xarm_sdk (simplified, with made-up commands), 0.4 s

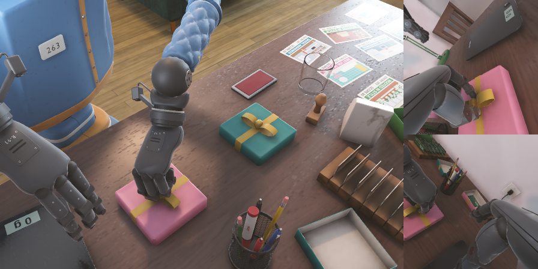R 484 -341 177, 0 0 -100, 100 0 0, 96, tips 17 -13 122, 29 106 124, 6 107 125, -18 107 121. L 551 -191 50, 25 -3 -97, -7 100 -5, 6, tips 17 -31 123, 25 -62 124, 6 -44 75, -13 -40 67. Camera 789 -488 617, -31 60 -73, 87 49 3
right.set_servo_cartesian([484.4, -340.5, 177.3, -179.9, -0.1, 90.0])
right.set_gripper_position(850)
right.move_thumb(16.8, -12.7, 121.9)
right.move_index(29.1, 105.9, 123.5)
right.move_middle(5.6, 107.0, 124.6)
right.move_ring(-18.0, 106.8, 121.1)
left.set_servo_cartesian([550.8, -190.5, 49.6, -177.1, 14.2, -175.0])
left.set_gripper_position(52)
left.move_thumb(16.8, -30.6, 123.4)
left.move_index(24.9, -62.0, 124.5)
left.move_middle(5.6, -43.8, 74.8)
left.move_ring(-13.1, -40.2, 66.8)

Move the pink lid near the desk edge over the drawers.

right.set_servo_cartesian([484.4, -340.3, 177.3, -179.9, 0.0, 90.1])
left.set_servo_cartesian([550.6, -190.6, 51.7, -177.1, 14.3, -175.0])
left.set_gripper_position(0)
left.move_thumb(17.9, -43.8, 119.4)
left.move_index(23.8, -50.3, 120.4)
left.move_middle(5.6, -43.8, 70.0)
left.move_ring(-13.2, -40.3, 61.8)
